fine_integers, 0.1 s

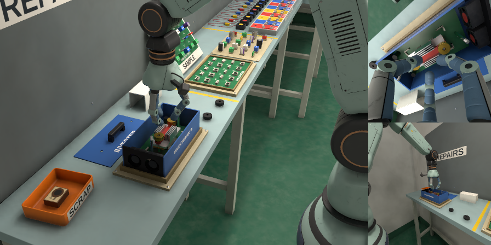R 407 -28 106, 0 -1 -100, 90 44 -1, 28, tips 0 -22 146, 19 11 147, -19 11 147. Base. Camera 48 700 613, 33 -77 -54, -92 -39 0
40703,-2801,10581,16599,26659,-133,2801,0,-2216,14634,1884,1105,14675,-1900,1112,14652,0,0,0

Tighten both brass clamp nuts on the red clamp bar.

40631,-337,10168,21212,23179,-69,2885,0,-2256,14702,1892,1122,14672,-1957,1106,14670,-8,8,0
